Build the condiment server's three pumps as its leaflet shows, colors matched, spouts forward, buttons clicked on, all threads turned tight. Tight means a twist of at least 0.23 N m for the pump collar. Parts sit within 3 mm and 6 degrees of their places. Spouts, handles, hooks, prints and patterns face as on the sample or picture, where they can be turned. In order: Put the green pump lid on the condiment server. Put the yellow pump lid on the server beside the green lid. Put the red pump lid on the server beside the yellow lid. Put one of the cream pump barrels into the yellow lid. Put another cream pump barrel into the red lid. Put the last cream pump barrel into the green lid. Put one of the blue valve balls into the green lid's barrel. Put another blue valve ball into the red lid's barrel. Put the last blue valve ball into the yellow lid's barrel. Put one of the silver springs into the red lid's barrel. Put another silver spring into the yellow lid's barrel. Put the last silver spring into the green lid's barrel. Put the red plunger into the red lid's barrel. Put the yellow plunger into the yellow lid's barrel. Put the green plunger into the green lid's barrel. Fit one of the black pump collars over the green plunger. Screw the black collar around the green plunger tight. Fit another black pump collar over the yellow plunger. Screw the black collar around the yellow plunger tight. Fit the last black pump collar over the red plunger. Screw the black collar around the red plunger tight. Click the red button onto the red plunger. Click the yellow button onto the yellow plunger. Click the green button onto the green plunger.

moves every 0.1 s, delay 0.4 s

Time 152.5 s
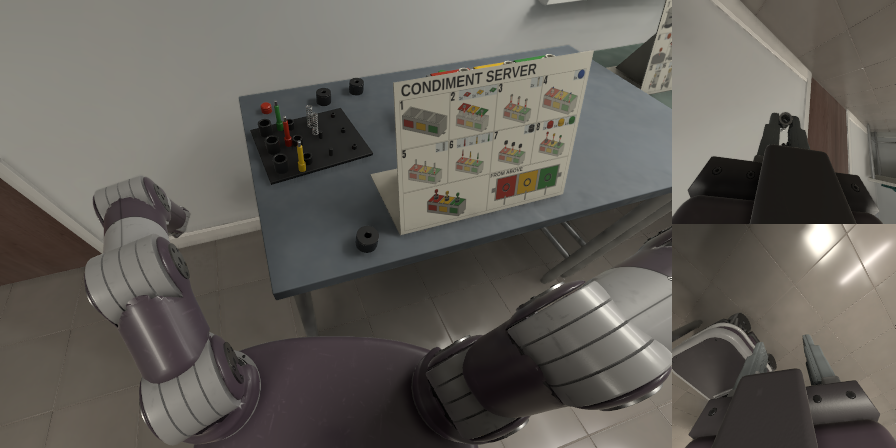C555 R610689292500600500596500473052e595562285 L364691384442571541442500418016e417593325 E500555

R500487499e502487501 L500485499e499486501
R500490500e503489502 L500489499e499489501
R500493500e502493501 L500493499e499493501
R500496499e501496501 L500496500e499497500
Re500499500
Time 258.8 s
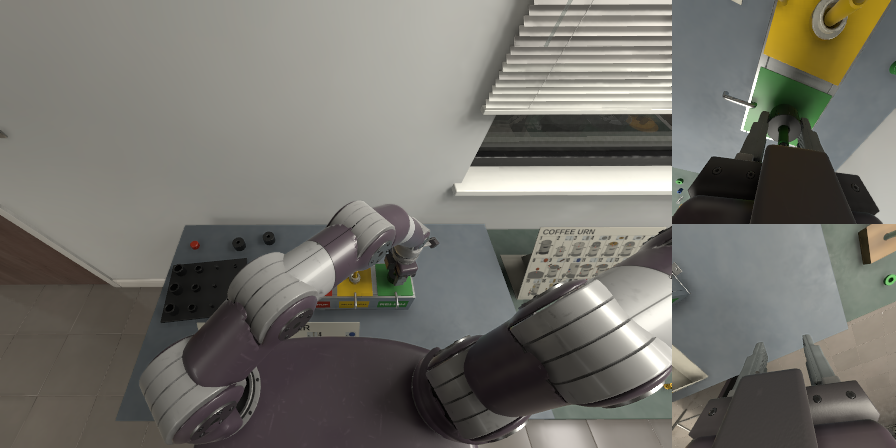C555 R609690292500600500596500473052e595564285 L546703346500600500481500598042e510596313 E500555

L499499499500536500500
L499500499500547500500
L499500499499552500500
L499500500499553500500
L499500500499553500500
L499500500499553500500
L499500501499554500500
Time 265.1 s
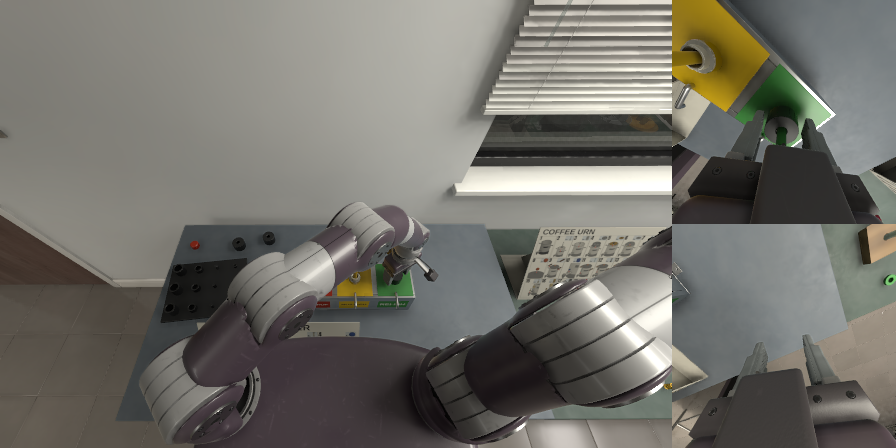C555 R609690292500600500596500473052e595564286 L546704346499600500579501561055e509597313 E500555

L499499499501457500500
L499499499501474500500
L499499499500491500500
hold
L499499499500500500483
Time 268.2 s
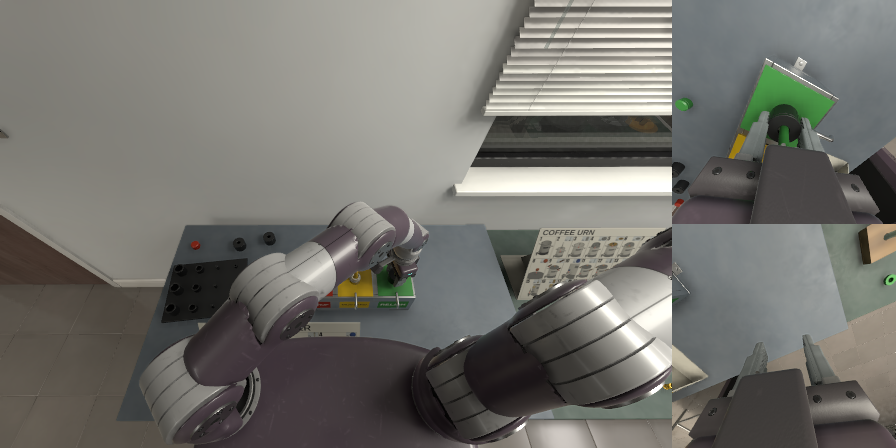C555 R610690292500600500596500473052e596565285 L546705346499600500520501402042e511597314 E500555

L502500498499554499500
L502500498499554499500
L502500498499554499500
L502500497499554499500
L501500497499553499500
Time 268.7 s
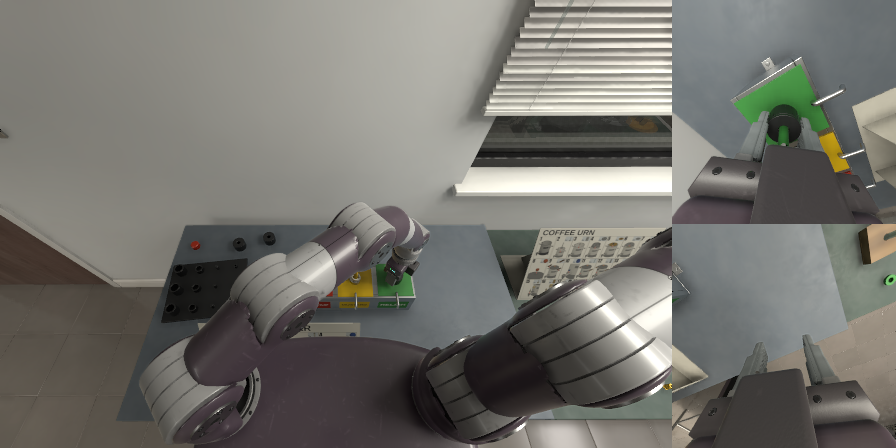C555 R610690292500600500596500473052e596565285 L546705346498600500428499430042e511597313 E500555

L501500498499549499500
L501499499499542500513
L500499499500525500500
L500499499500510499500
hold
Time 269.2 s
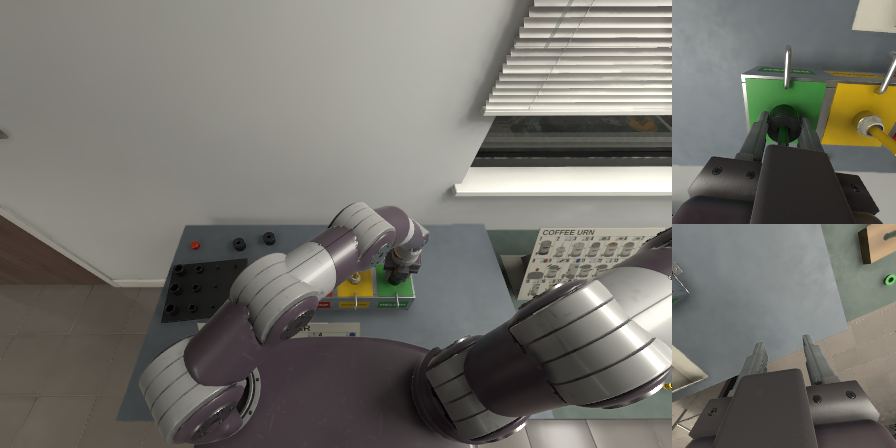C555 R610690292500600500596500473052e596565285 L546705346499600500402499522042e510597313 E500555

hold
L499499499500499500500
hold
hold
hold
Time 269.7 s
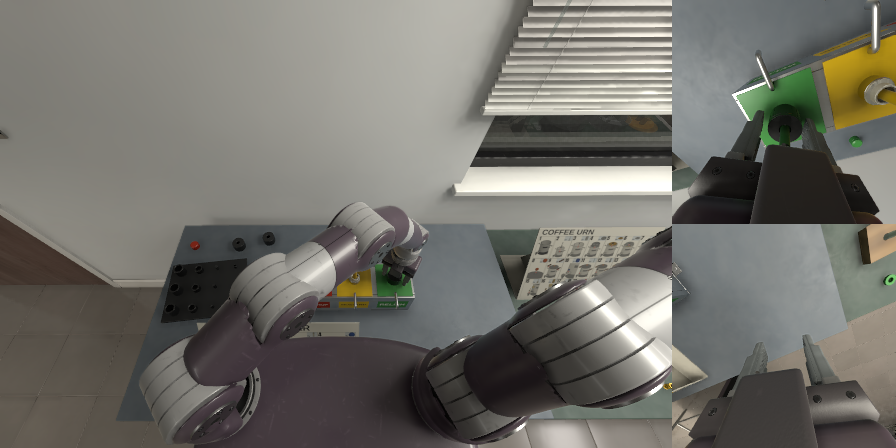C555 R609691292500600500596500473052e595565285 L546705346500600500414500551055e510597314 E500555

L499499499500482500500
L498499499500464500500
L498499499501453500500
L499499499501449500500
L500499499500447500500
L499499499500446500500
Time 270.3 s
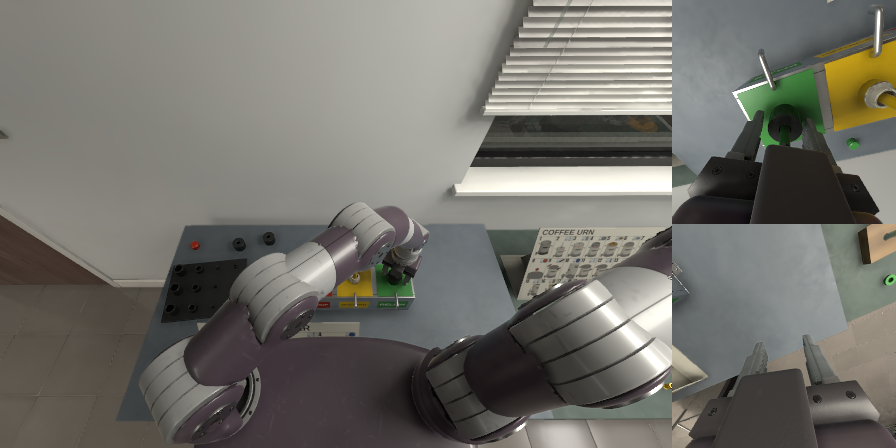C555 R609691292500600500596500473052e595565285 L546705346500600500409500542055e510597314 E500555

L499499499500447500500
L499499499501447500500
L499499499501446501500
L499499498500446500500
L499499499500446500500
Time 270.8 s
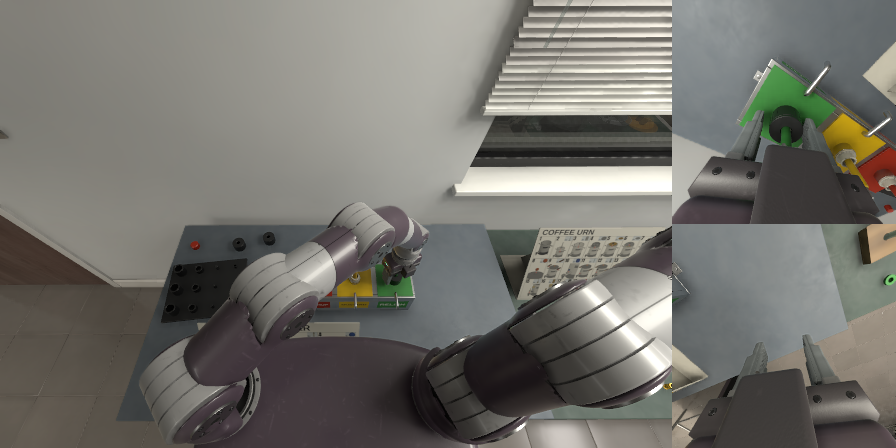C555 R609690292500600500596500473052e595565285 L546705346500600500413500451055e510597314 E500555

L498499499500446500500
L499499499500446500500
L499499499501447500500
L499499499501446500500
L499499499500446500500
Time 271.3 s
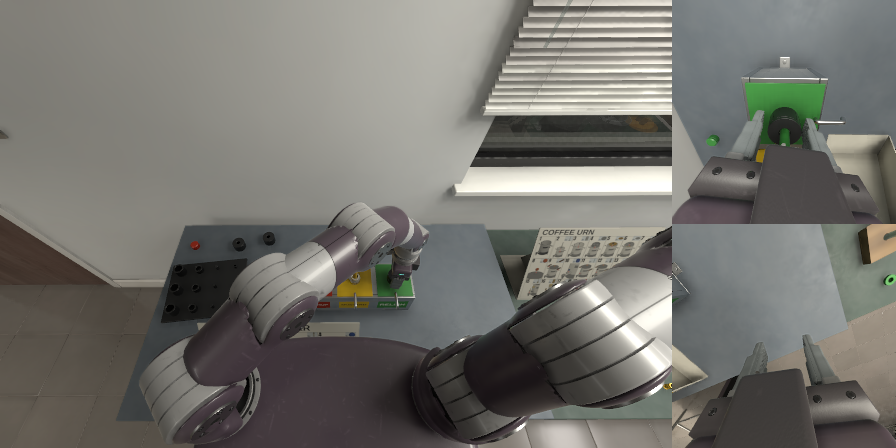C555 R609690292500600500596500473052e595565285 L546705346500600500493500400055e510598314 E500555

L499499499500446500500
L499499499500446500500
L499499499501446500500
L499499499501447500500
L500499499500447500500
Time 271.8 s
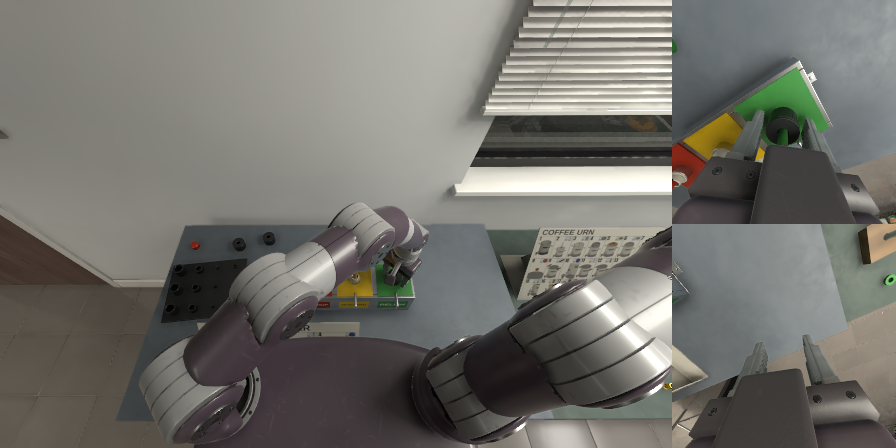C555 R609690292500600500596500473052e595565285 L546705346500600500580500440055e510598314 E500555

L499499499500447500500
L499499499501446500500
L499499499501445500500
L499499499501446500500
L499499499501448500500
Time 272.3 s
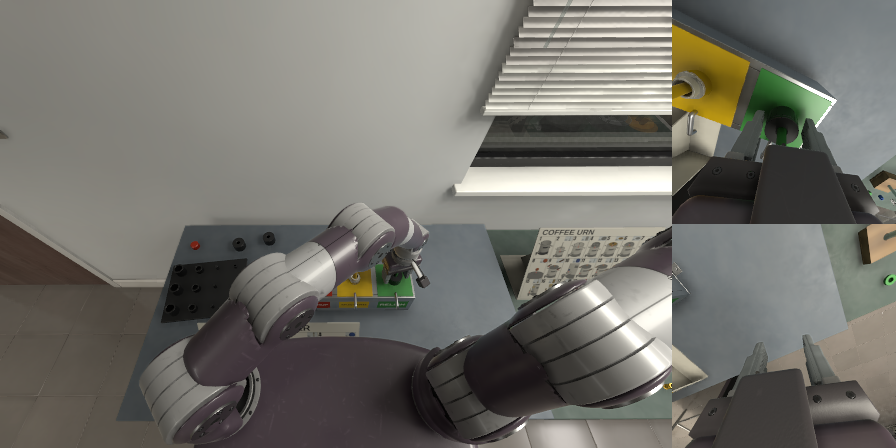C555 R609690292500600500596500473052e595565285 L546705346500600500597500526055e510598314 E500555

L499499499501451500500
L499499499500458500500
L499499499500475500500
L499499499500491500500
hold
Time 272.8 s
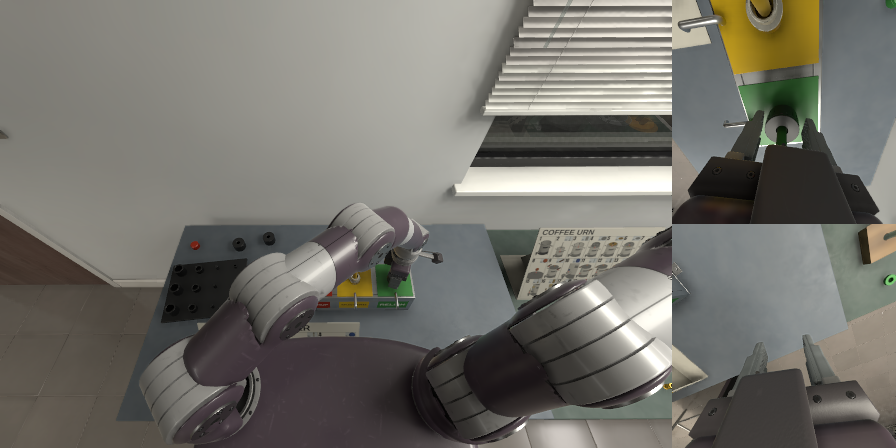C555 R609690292500600500596500473052e595565285 L546705346500600500521500598055e510598313 E500555

L500499499500500500483
hold
hold
hold
hold
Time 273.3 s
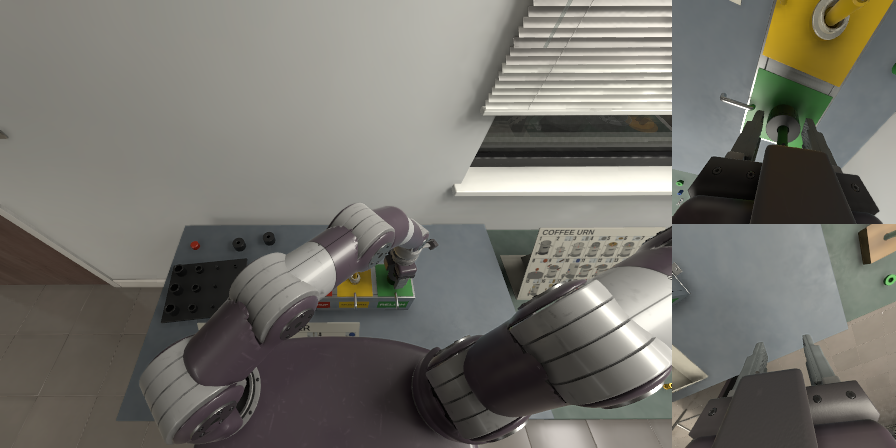C555 R609690292500600500596500473052e595565285 L546705346499600500481500598055e510598313 E500555

hold
L499499499500518499500
L499499499500537499500
L499499499500549499500
L499499500500552499500
L499499500499555499500
L499499500499555500500
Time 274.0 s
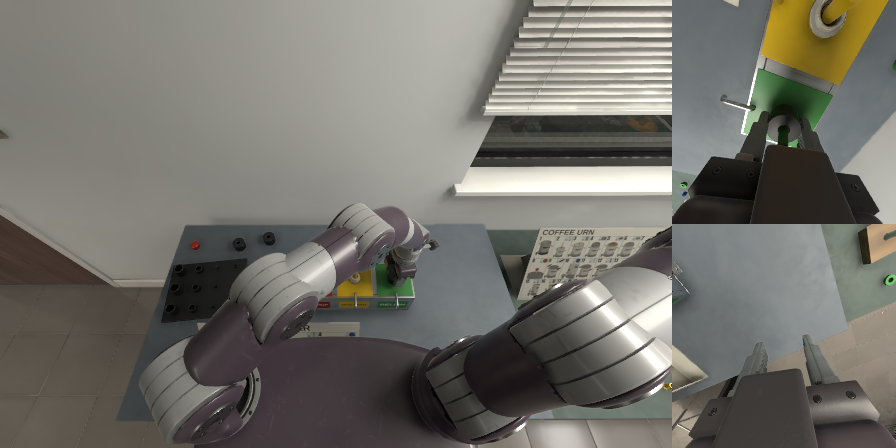C555 R609690292500600500596500473052e595565285 L546705346499600500491500600042e510598313 E500555

L499499500500555500500
L500500500500555499500
L500500501499556500500
L500500501499555500500
L501500501499555500500
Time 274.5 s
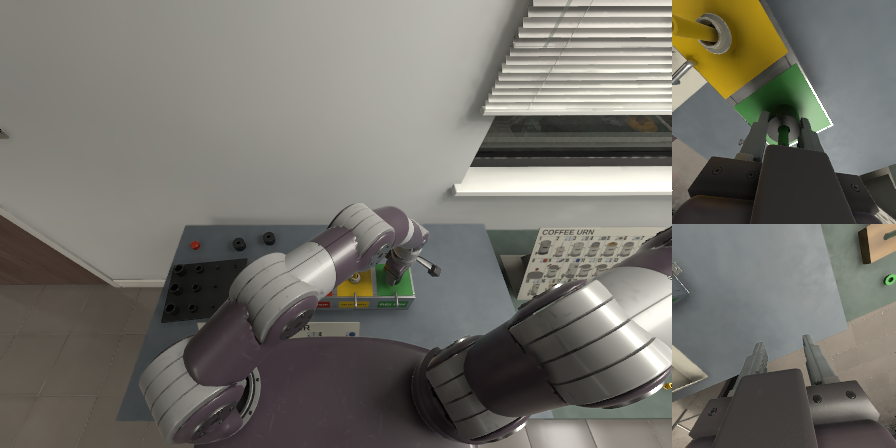C555 R609690292500600500596500473052e595565286 L546705346499600500577501564042e510598314 E500555

L501500501499555500500
L501500501500551500500
L502500501500546499500
L502499501500541499500
L503499500499538499500
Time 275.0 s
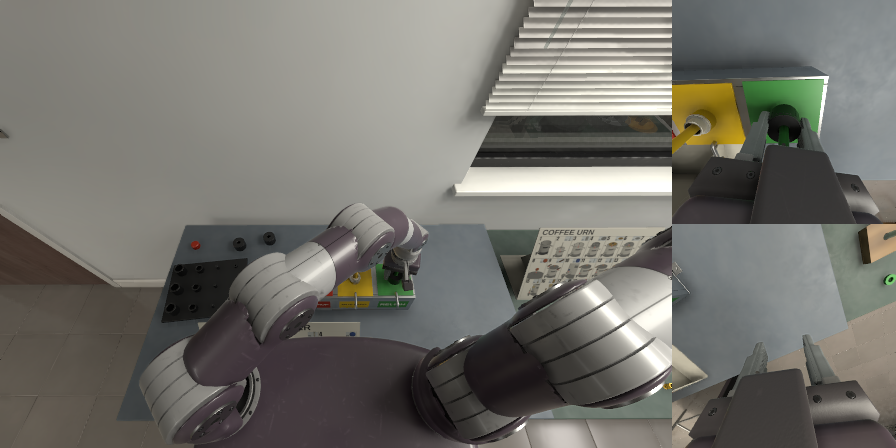C555 R610690292500600500596500473052e596565286 L546705346499600500595500469042e510598314 E500555

L503499500499532499500
L503499500500525499500
L503499500500514499500
L503499499500505499500
hold
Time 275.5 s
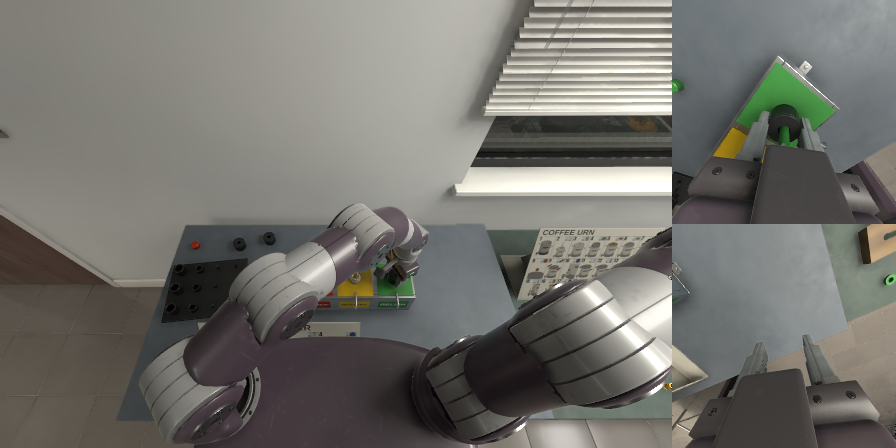C555 R610690292500600500596500473052e596565286 L546705346499600500540500409042e510598314 E500555

hold
L503499499499518499500
L503499499499536499500
L503500499499548499500
L503500499499552499500
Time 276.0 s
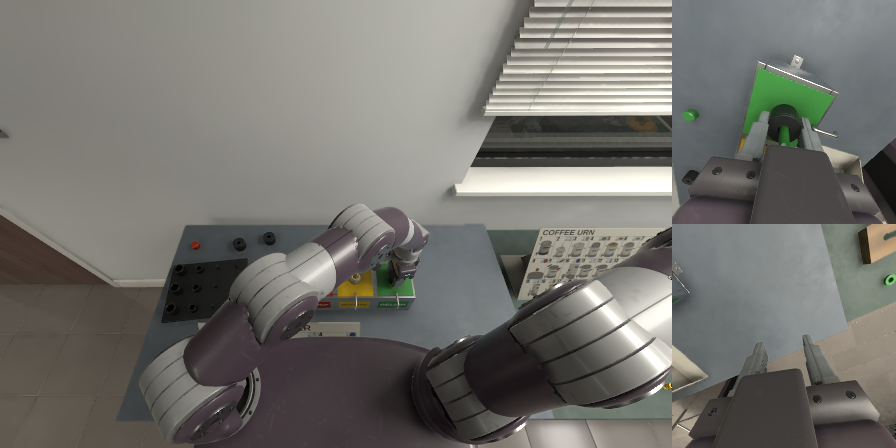C555 R610690292500600500596500473052e596565285 L546705346498600500517501402042e511598313 E500555

L503500498499554499500
L503500498498554499500
L503500498498555499500
L502500497499555499500
L502500497499555499500
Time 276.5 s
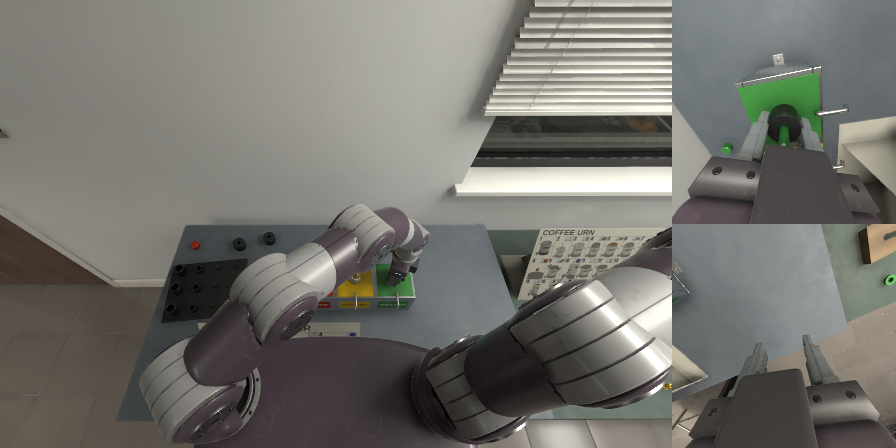C555 R610690292500600500596500473052e596565285 L546705346498600501464500407042e511598313 E500555

L501500498499555499500
L501500498499550499500
L501500498499543500513
L500499498499526500500
hold
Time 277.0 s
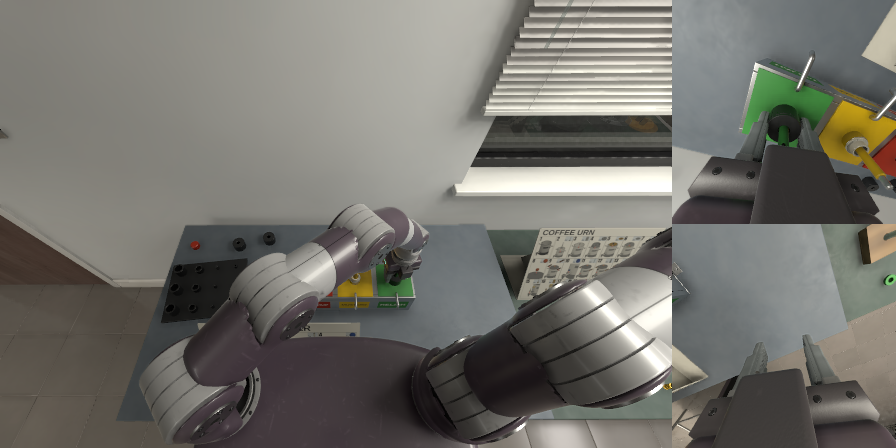C555 R610690292500600500596500473052e596565285 L546705346499600501400499492042e510598313 E500555

L499499499500501500500
hold
hold
hold
hold
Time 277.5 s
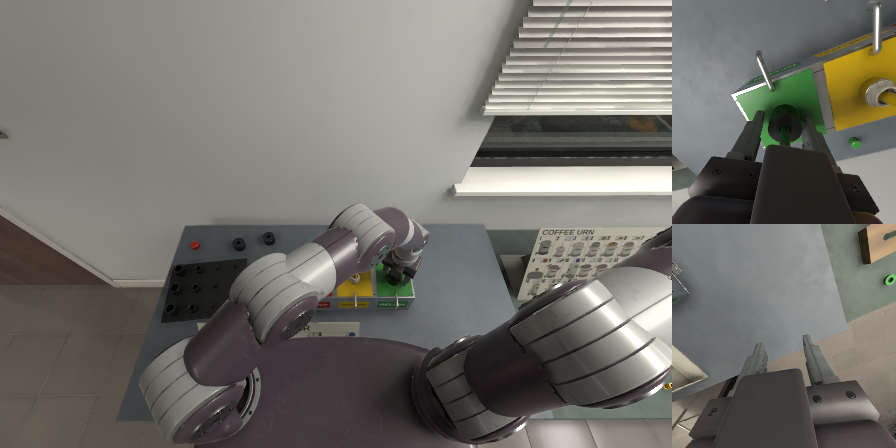C555 R609691292500600500596500473052e595565285 L546705346499600500414499550055e510598313 E500555

L499500499500482500500
L499500499500463500500
L499499499501451500500
L499499499501447500500
L499499499501445500500
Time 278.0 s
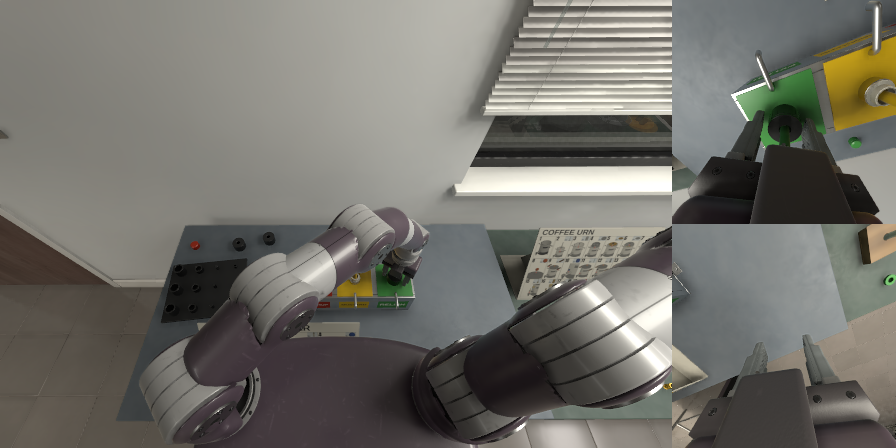C555 R609690292500600500596500473052e595565285 L546705346499600500412499548055e510598313 E500555

L499499499501445500500
L499499499501445500500
L499499499500445500500
L499499499500445500500
L498499499501445500500
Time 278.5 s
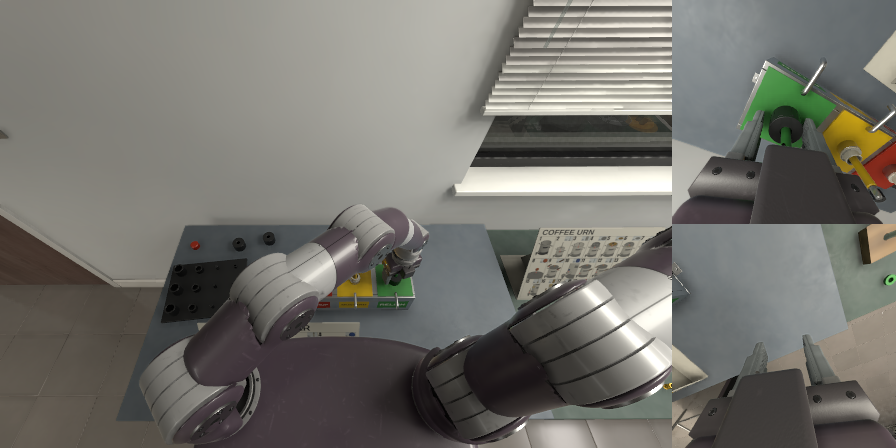C555 R609690292500600500596500473052e595565285 L546705346499600500409499458055e510598313 E500555

L498499499501444500500
L499499499500445500500
L499499499500444500500
L499499499501444500500
L499499499501445500500
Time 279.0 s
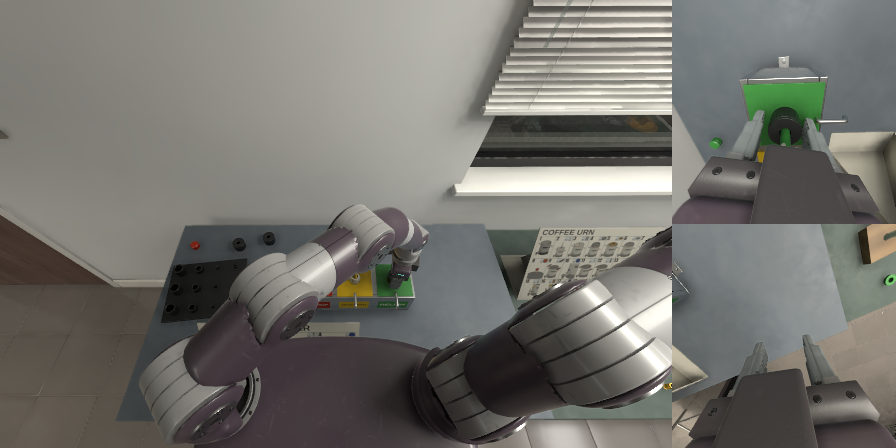C555 R609690292500600500596500473052e595565285 L546706346499600500488500401055e510598313 E500555

L499499499500445500500
L499499499500445500500
L499499499501446500500
L499499499501449500500
L499499499500456500500
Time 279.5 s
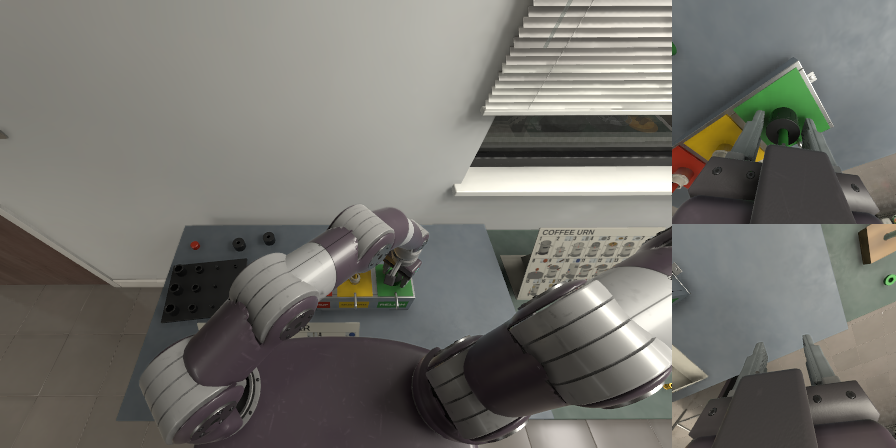C555 R609690292500600500596500473052e595565285 L546705346499600500579501439055e510598313 E500555

L499499499500474500500
hold
hold
L499499499500500500484
hold
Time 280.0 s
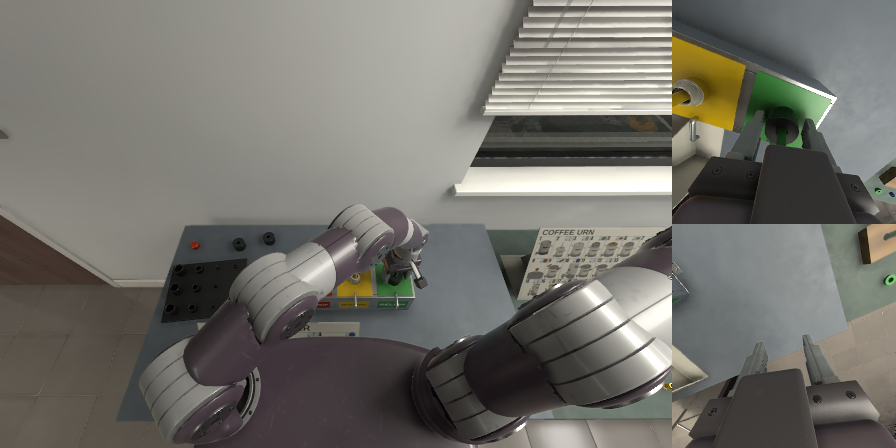C555 R609690292500600500596500473052e595565285 L546705346499600499597501523055e510599314 E500555

L501499499501500499500
hold
L501499499500500499496
hold
hold
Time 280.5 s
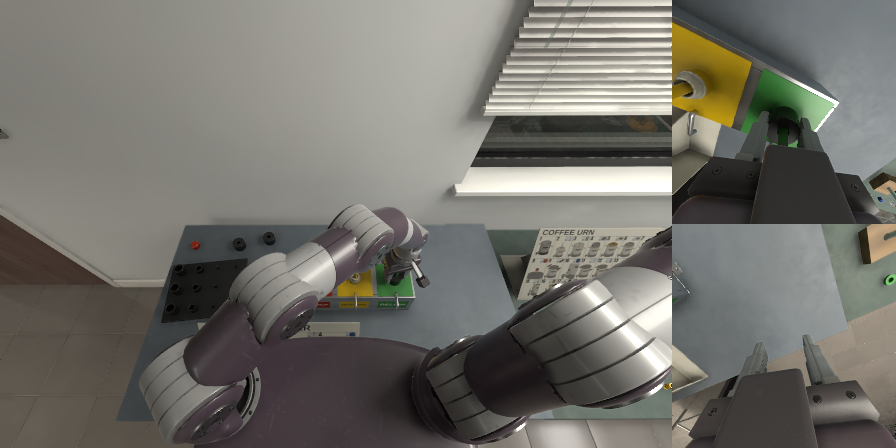C555 R609690292500600500596500473052e596565286 L546706346499600499596501527042e510599314 E500555

L501499499500515499500
L501499499500531499500
L501499499500540499500
L501499500499544499500
L501499500499546499500
L501499500499545499500
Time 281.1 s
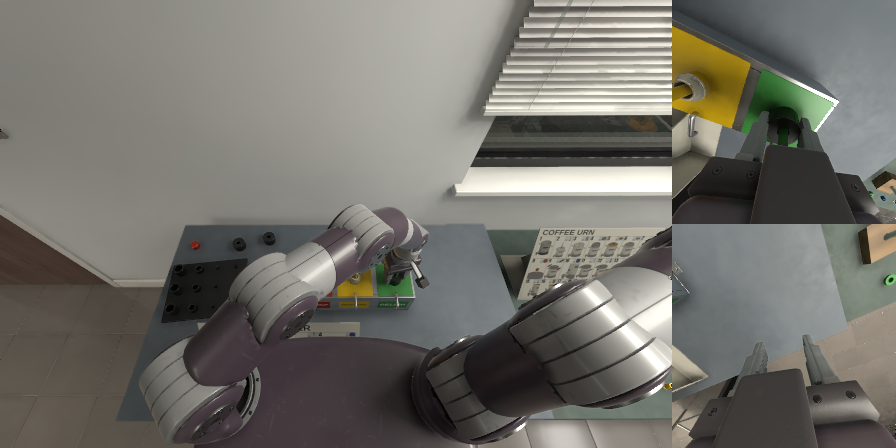C555 R610690292500600500596500473052e596565285 L546706346499600500598501520042e510599313 E500555

L501499500500542499500
L501499500499539499500
L501499500499538499500
L501499500499537499500
L501500500500532499500
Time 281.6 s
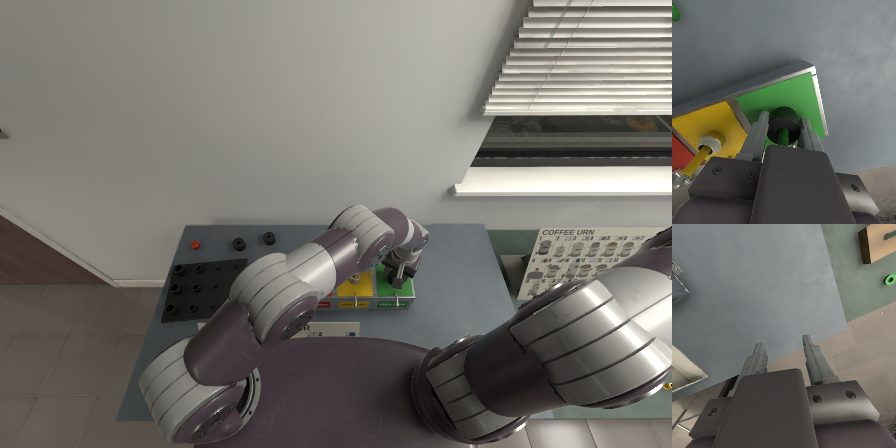C555 R609690292500600500596500473052e596565286 L546706346499600500583501445042e510599314 E500555

L501500500500525499500
L501499500499515499500
hold
L500499500500502500500
hold
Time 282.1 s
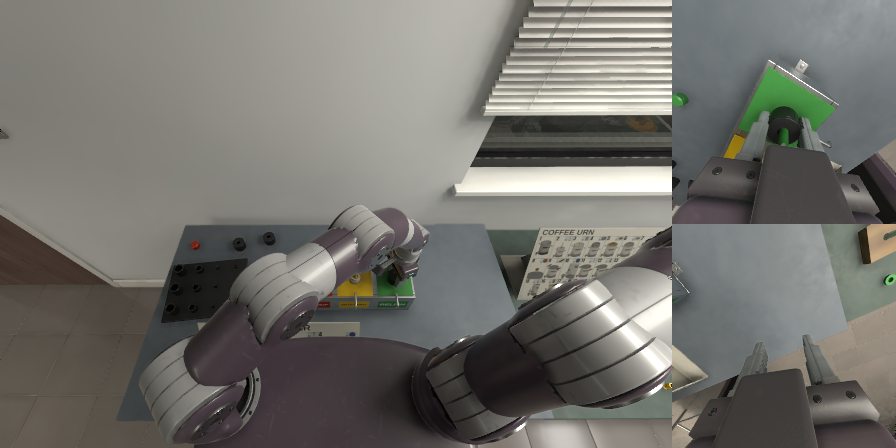C555 R610690292500600500596500473052e596565286 L546706346499600500531500405042e510599314 E500555

hold
L501499499499518499500
L501500499499537499500
L501500499499548500500
L501499500499553500500
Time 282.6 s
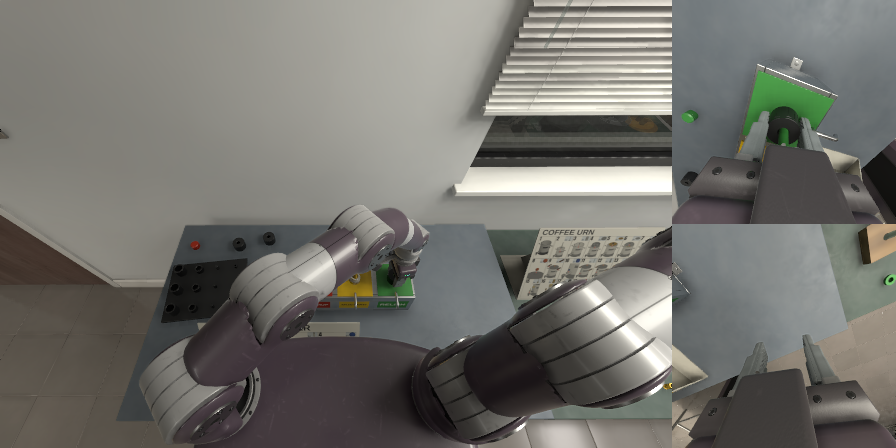C555 R609690292500600500596500473052e596565286 L546706346499600500518500402042e510599313 E500555

L501499500499556500500
L499499499500500500500
L499500500
hold
hold
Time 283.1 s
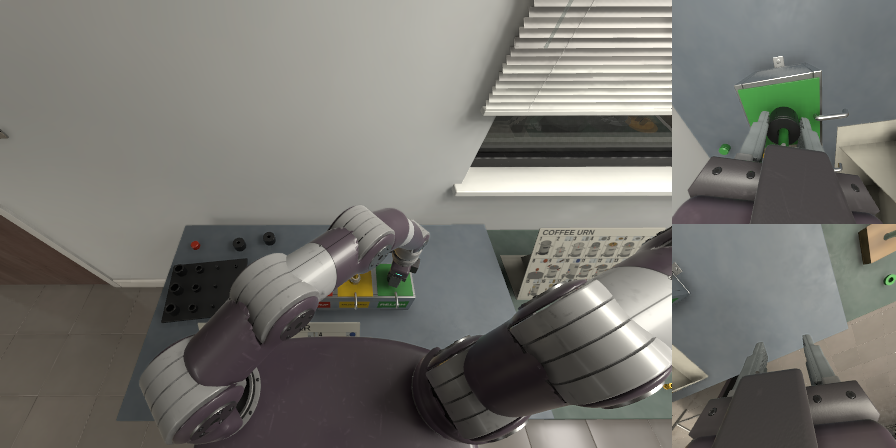C555 R610690292500600500596500473052e596565286 L547706346499600500457499410043e510599313 E500555

hold
L499499500500502500500
L499499500500511500500
L499499500499522499500
L499499499499528499500
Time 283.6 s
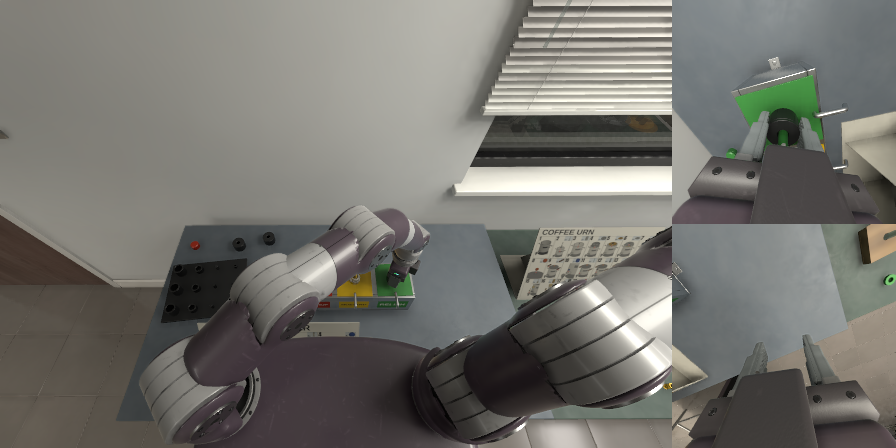C555 R609690292500600500596500473052e595565286 L546706345498600500457499410042e510599313 E500555

L499499500500528500500
L499499501500518500500
hold
L500499500
hold
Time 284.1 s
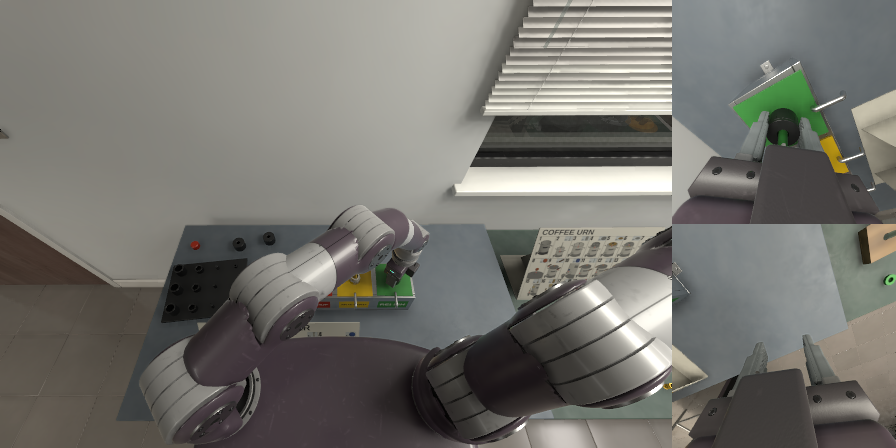C555 R609690292500600500596500473052e595565286 L546706345499600500432499427043e510599314 E500555

L500499500500502500517
hold
hold
hold
L498498499500501500500
L498494499
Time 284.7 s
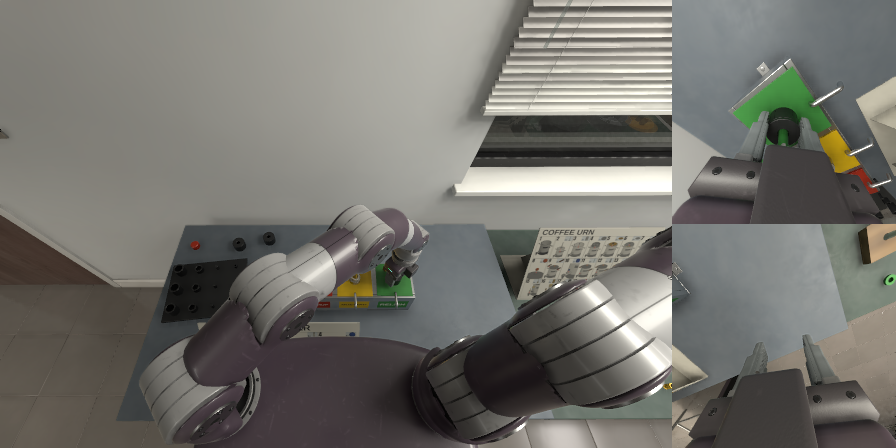C555 R609690292500600500596500473052e595565286 L546706346499600500425499434051e510599313 E500555

L499487499
L499476499
L499467499
L499463499
L498465499500499500500
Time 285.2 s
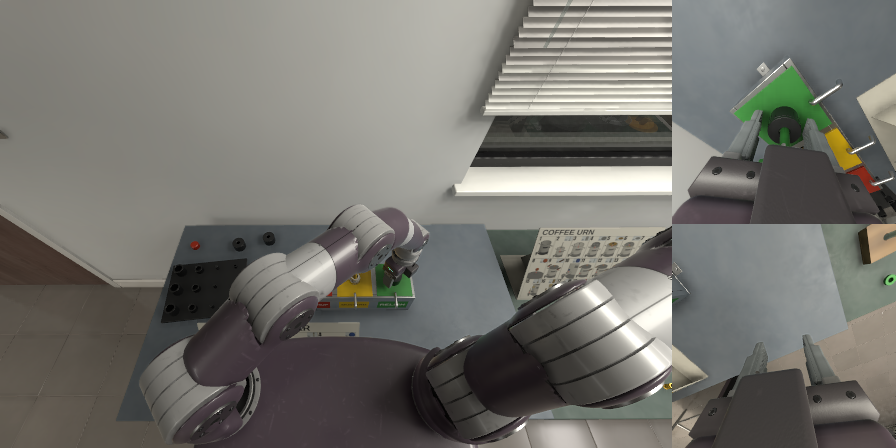C555 R609690292500600500596500473052e595565285 L546705346499600500424499435060e510598313 E500555

L490472503500496500500
L479481507500493500500
L466487513500489499500
L457490517499486500500
L453492519499484500500
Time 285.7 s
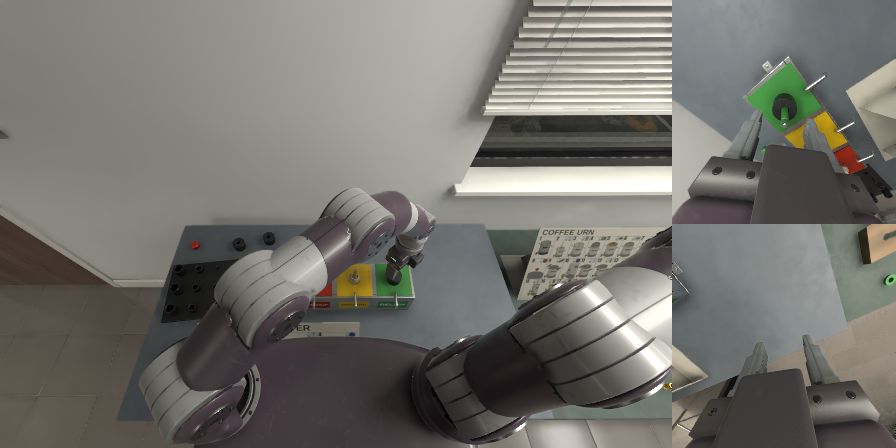C555 R609691292500600500596500473052e595565285 L546689346499600500424500435060e507585311 E500555

L452494519500483500500
L451497519500483501500
L452500518500483501500
L459507515500486501500
L468512512501489501500
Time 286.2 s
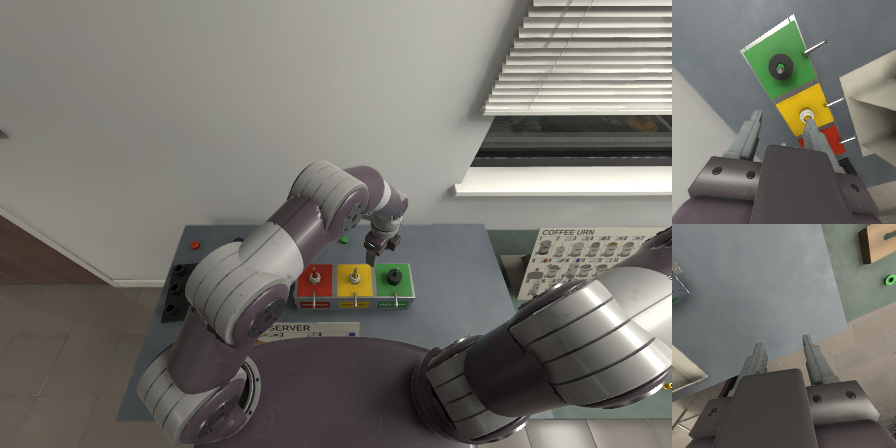C555 R609690292500600500596500473052e595565285 L528682353500600499440500420060e496576315 E500555

L480514507501493502500
L491512502
L497507500
L499502499500500500500
hold
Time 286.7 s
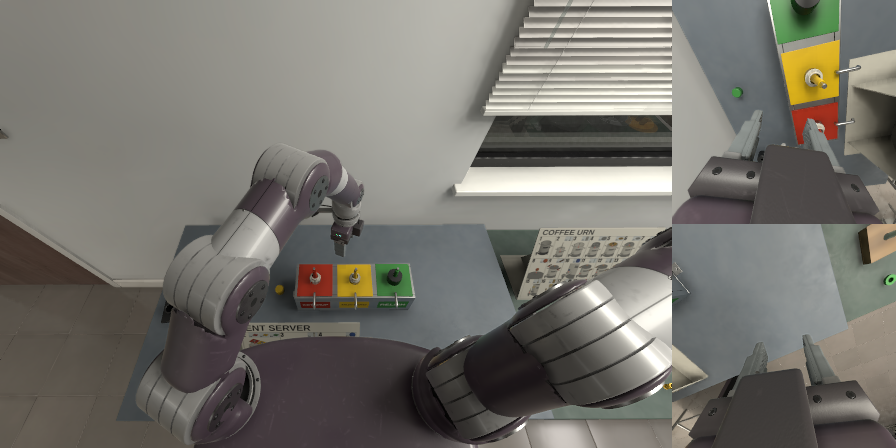C555 R610690292500600500596500473052e596565285 L506684362500600500464500407060e484574322 E500555

hold
B501501500
L499499499 B506507500
B514519500
B523531500
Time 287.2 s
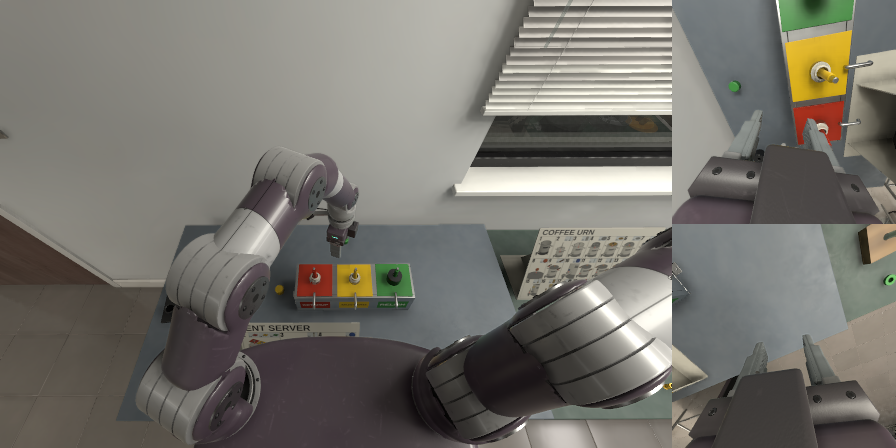C555 R609691292500600500596500473052e596565285 L504688363499600500466499406060e484577323 E500555

B529540500
B531542501
B528537501
B521528500
B511515500
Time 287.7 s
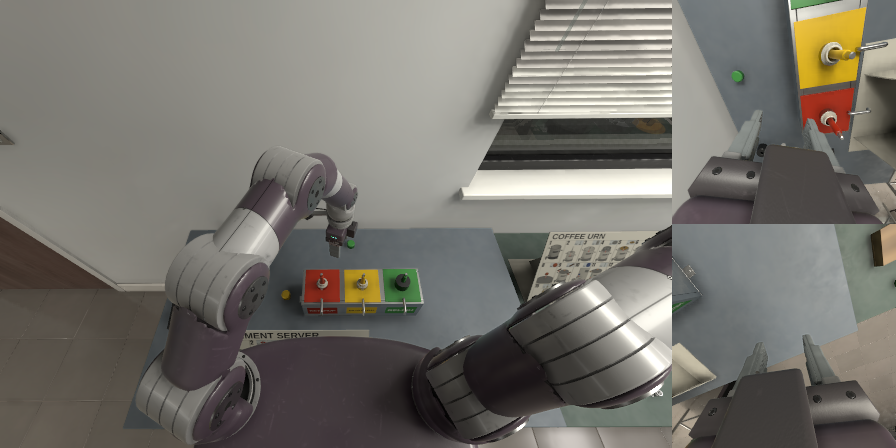C555 R608691293499600501596501473052e595564285 L502687364498600500466500406060e483577323 E500555

hold
hold
hold
hold
hold
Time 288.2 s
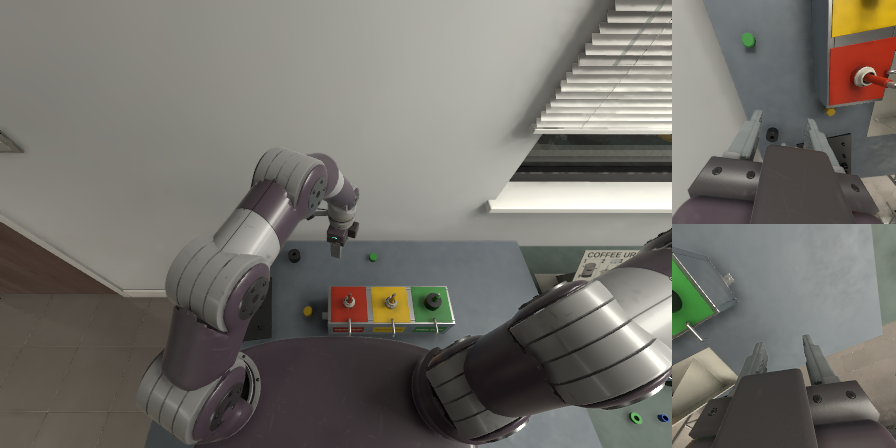C555 R611690291500600500596500473052e598565283 L505688362499600499466499406060e486577321 E500555

hold
hold
hold
hold
L498500499
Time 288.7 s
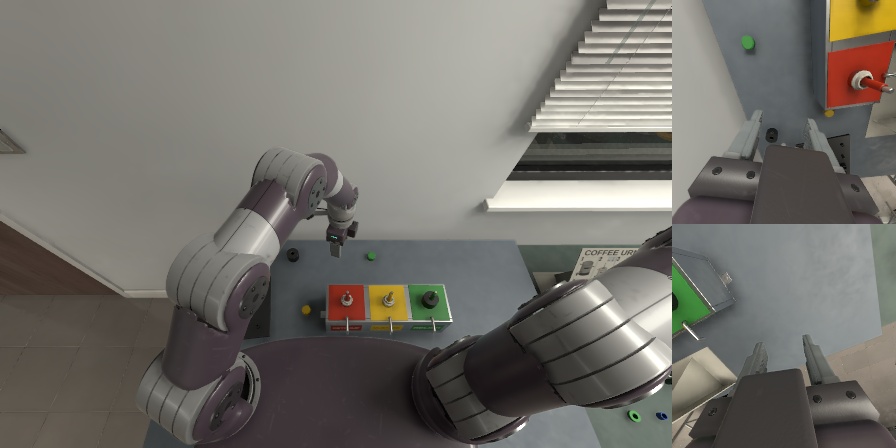C555 R609690292500600500596500473052e596565285 L504688363499600500466499406060e484577323 E500555

L494503502500498500500
L489507504500496500500
L480513507500494500500
L472520510501491499500
L465526513501488499500
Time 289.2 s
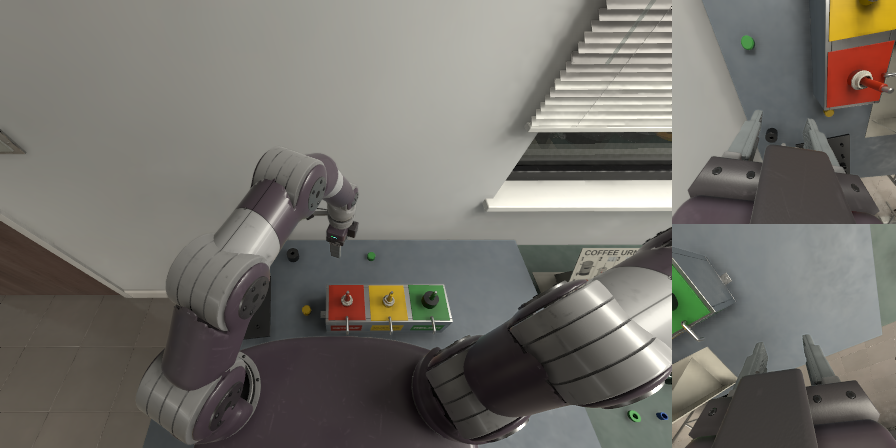C555 R609691292500600500596501473052e595565286 L503688363499600500467499406060e483577323 E500555

L461529515501486500500
L458530516500485500500
L458531517501485500500
L459531517501486500500
L459531516501486500500
